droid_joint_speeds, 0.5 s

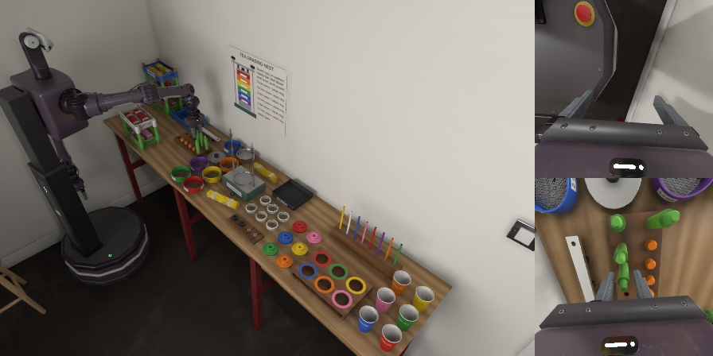R joints 95 36 -126 56 -64 21 33, 597 -373 868, 0 0 -100, -98 17 0, 34. L joints 8 21 -119 30 3 -8 116, 74 293 393, 0 0 -100, 0 100 0, 110. Torso joints 746. Base. Camera -591 -1790 2101, 60 45 -66, 60 -80 0

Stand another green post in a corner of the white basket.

[-0.01, -0.01, 0.00, -0.01, 0.00, 0.01, 0.00, 1.00, 0.00, 0.00, 0.00, 0.00, 0.00, 0.00, 0.00, 0.00, 0.000, 0.000, 0.000, 0.000]
